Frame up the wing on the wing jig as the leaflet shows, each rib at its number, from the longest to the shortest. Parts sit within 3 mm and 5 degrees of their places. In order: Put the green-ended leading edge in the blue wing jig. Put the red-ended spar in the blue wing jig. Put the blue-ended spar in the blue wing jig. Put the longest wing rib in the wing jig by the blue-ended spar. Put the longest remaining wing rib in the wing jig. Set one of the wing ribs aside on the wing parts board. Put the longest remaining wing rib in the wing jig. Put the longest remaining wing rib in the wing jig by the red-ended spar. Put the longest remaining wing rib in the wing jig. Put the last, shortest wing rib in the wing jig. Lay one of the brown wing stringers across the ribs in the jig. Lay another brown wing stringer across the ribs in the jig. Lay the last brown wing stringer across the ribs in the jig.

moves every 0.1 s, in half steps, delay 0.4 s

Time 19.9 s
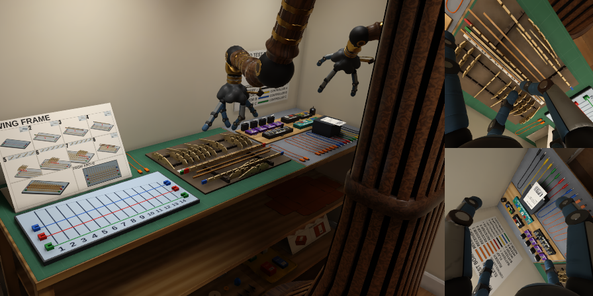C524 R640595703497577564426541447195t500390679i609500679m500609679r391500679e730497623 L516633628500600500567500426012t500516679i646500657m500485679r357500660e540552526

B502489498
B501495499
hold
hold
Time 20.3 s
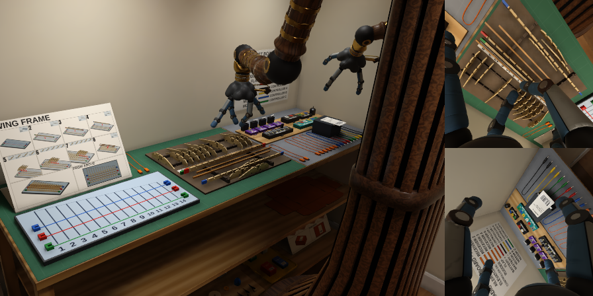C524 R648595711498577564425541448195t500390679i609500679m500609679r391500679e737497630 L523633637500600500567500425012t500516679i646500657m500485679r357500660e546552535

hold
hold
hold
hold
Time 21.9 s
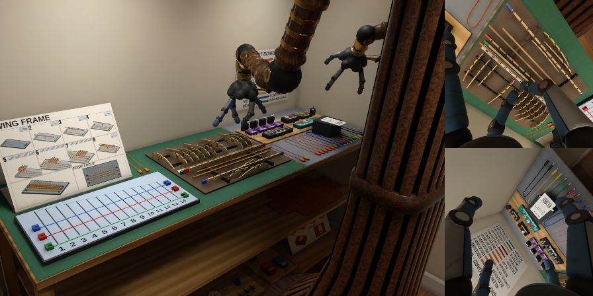C524 R649595712498577564425541448195t500390679i609500679m500609679r391500679e740500632 L524633638500600500566500425012t500516679i646500657m500485679r357500660e547562536

Re506516507 Le496536509
Re506516507 Le496536509
Re506516507 Le496536509
Re506514507 Le496536511
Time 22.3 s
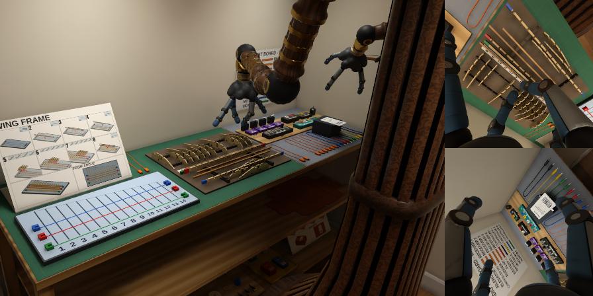C524 R649595712498577564425541448195t500390679i609500679m500609679r391500679e742503632 L524633638500600500566500425012t500516679i646500657m500485679r357500660e546570536

Re504516507 Le494536511
Re504516507 Le495536513
Re504516507 Le495536513
Re504514507 Le495534513
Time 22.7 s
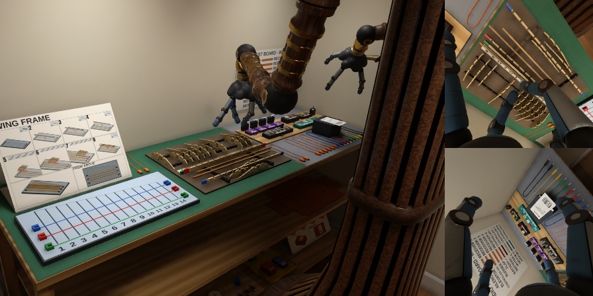C524 R649595712498577564425541448195t500390679i609500679m500609679r391500679e743507633 L524633638500600500566500425012t500516679i646500657m500485679r357500660e546579537

R500498498e503512505 Le494528511
Re501510504 L499500496e496522511
Re501508504 Le498516511
Re501506504 Le498512509
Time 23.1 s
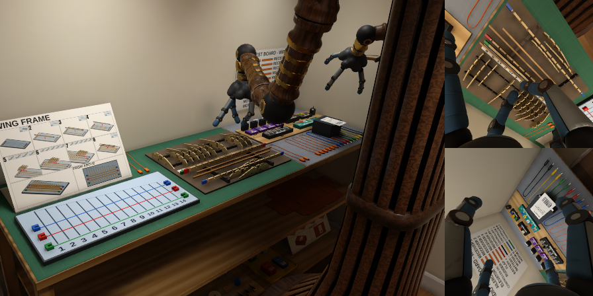C524 R649595712498577564425541448195t500390679i609500679m500609679r391500679e745510634 L524633638500600500566500425012t500516679i646500657m500485679r357500660e545587538

R499500496 L500500498
Re498504502 Le497506507
hold
hold
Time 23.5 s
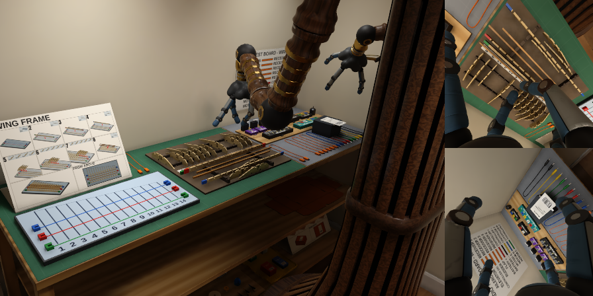C524 R649595712498577564425541448195t500390679i609500679m500609679r391500679e745512635 L524633638500600500566500425012t500516679i646500657m500485679r357500660e545591540

hold
hold
L505508487
L511518477
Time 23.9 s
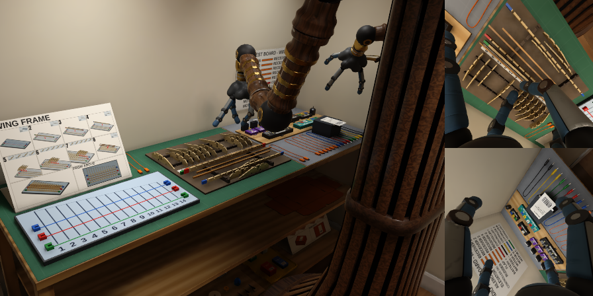C524 R649595712498577564425541448195t500390679i609500679m500609679r391500679e745512635 L524633638500600500566500425012t500516679i646500657m500485679r357500660e545592540

L519532463495500495500
L523540454490500490500
L518532461490500490500
L511520475490500492500
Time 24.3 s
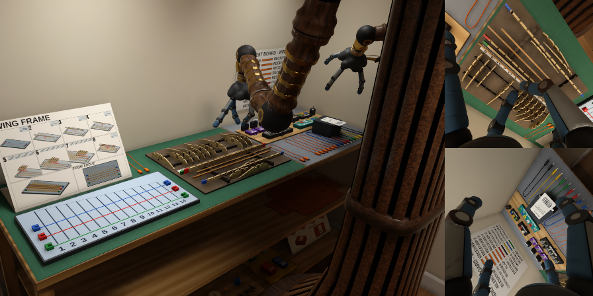C524 R649595712498577564425541448195t500390679i609500679m500609679r391500679e745512635 L525635636500600500566500425012t500516679i646500657m500485679r357500660e546594538

L506512482492500492500
L507512484492498493500
L509512484492498493500e486496503
L509512484492500493500e467496499
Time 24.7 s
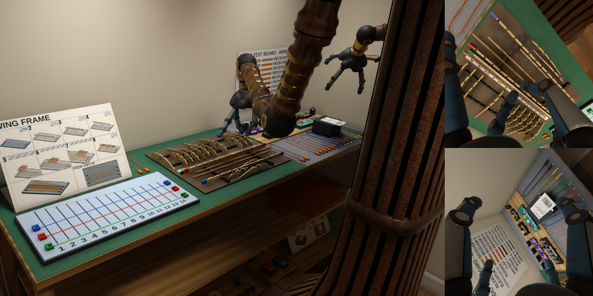C524 R649595712498577564425541448195t500390679i609500679m500609679r391500679e745512635 L529642628507599492566490426012t500516679i646500657m500485679r357500660e547595534

L504514483492500493500e458494495
L506514480492500492500e460494495
L509520476492500490500e464494496
L516542462484500485500e466494495
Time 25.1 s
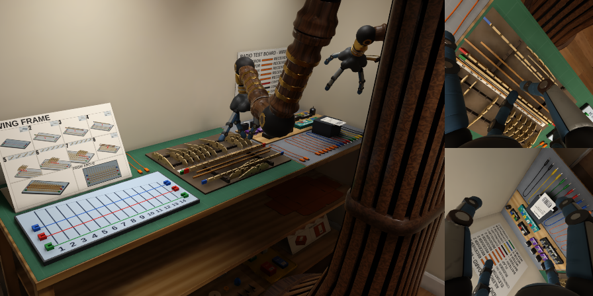C524 R649595712498577564425541448195t500390679i609500679m500609679r391500679e745512635 L531645625512598487566482427012t500516679i646500657m500485679r357500660e544595534

R502498498 L521558454480498482500e475494497
L515554466487498487500e490498500
L508542482494500493500
L504526491
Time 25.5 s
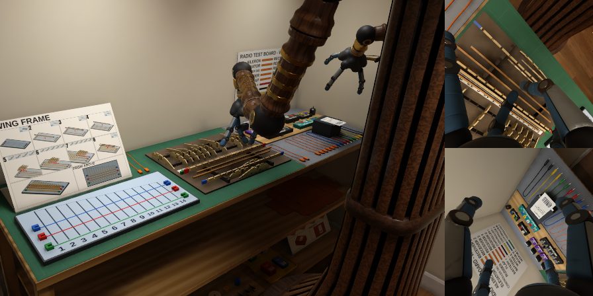C524 R649595712498577564425541448195t500390679i609500679m500609679r391500679e745512635 L534651619519596478564471429012t500516679i646500657m500485679r357500660e536594532

L502514498
hold
hold
hold
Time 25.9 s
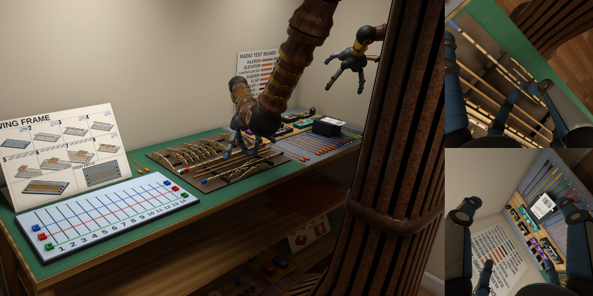C524 R649595712498577564425541448195t500390679i609500679m500609679r391500679e745512635 L537660614525592472562462432012t500516679i646500657m500485679r357500660e535594531

L499494496
L497492497
L498498498
L500504498
hold
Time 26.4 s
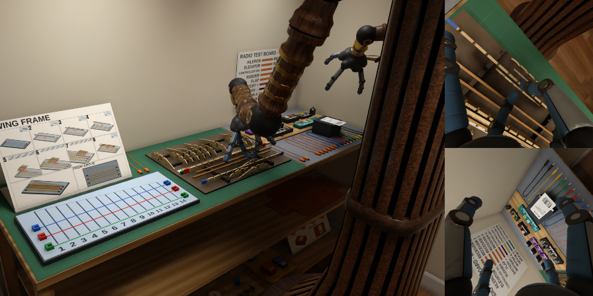C524 R649595712498577564425541448195t500390679i609500679m500609679r391500679e745512635 L537661615525593472562462432012t500516679i646500657m500485679r357500660e535594531

hold
hold
L502510498
L502520498
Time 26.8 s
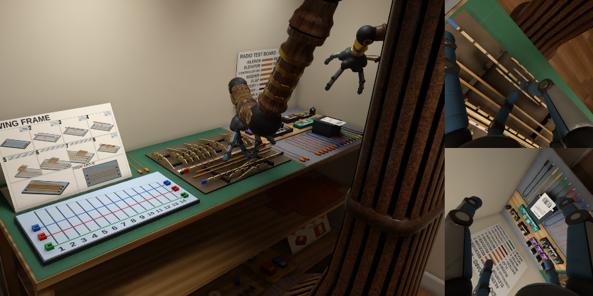C524 R649595712498577564425541448195t500390679i609500679m500609679r391500679e745512635 L536661615525593472562462432012t500516679i646500657m500485679r357500660e535594531

L502522498
L502518498
L502514498
L500508498
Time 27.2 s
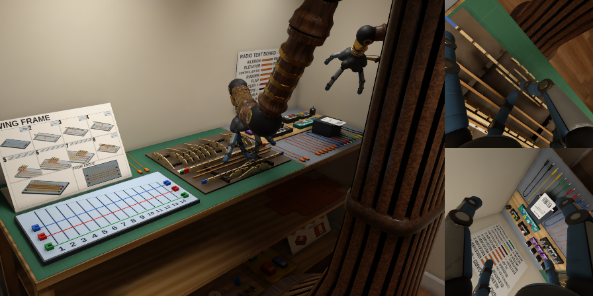C524 R649595712498577564425541448195t500390679i609500679m500609679r391500679e745512635 L537663614525593472562462432012t500516679i646500657m500485679r357500660e535594531

L498504500
L496502501
L495500503t500499499
L495500503
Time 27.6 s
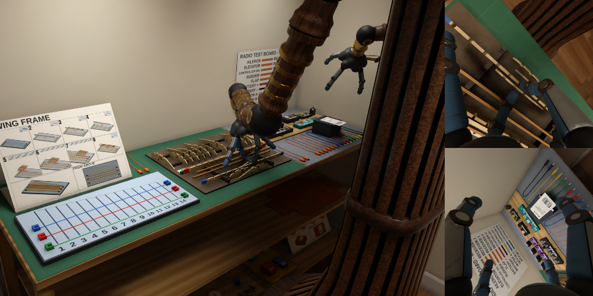C524 R649595712498577564425541448195t500390679i609500679m500609679r391500679e745512635 L537667615525593472562462432012t500516679i646500657m500485679r357500660e536594532

L495502503
L495502503
Lt500498499
hold
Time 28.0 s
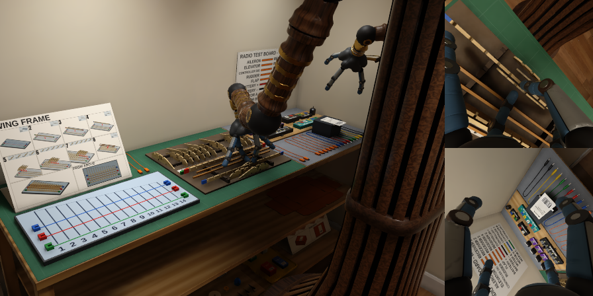C524 R649595712498577564425541448195t500390679i609500679m500609679r391500679e745512635 L536667615525592472562462432012t500517679i646500657m500485679r357500660e535593533

hold
Lt500497499
Lt500499500m500504501r497500497
Lm500504500
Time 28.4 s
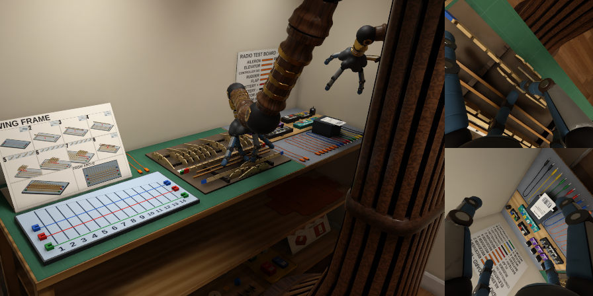C524 R649595712498577564425541448195t500390679i609500679m500609679r391500679e745512635 L535667616525592472562462432012t500517679i646500657m500485679r357500660e534593533

Lt500500499m500505500
Lt500500499m500506499r497500497
Lm500506500
Lt500494497i499500501m500508495r497500497
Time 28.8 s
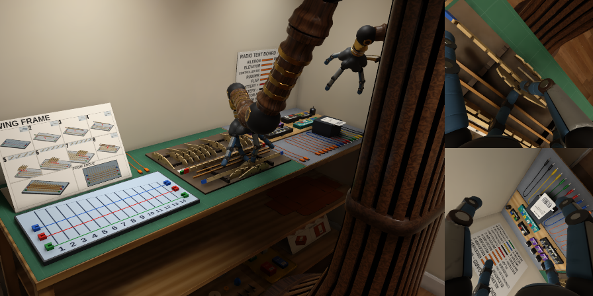C524 R649595712498577564425541448195t500390679i609500679m500609679r391500679e745512635 L535667616525592472562462432010t500517679i646500657m500487680r357500660e534593533

Lt500483491i494500505m500521484r500500499
Lt500473483i493500506m500532471r503500503
Lt500470479i492500506m500533469r506500505
Li492500506m500528473r506500505
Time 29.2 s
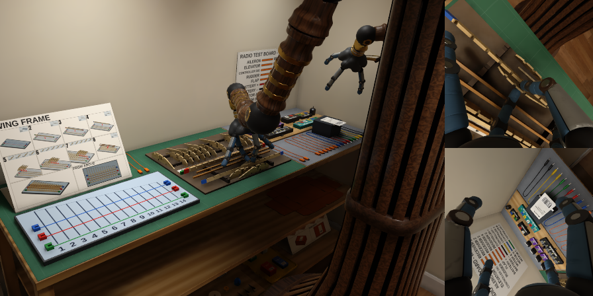C524 R649595712498577564425541448195t500390679i609500679m500609679r391500679e745512635 L535667616525592472562462432004t500518679i646500657m500494678r358500661e534593533

Lt500471479i492500506r507500505
Li492500505r506500504
L498498498i492500505r504500503
L496486501i492500505r505500503
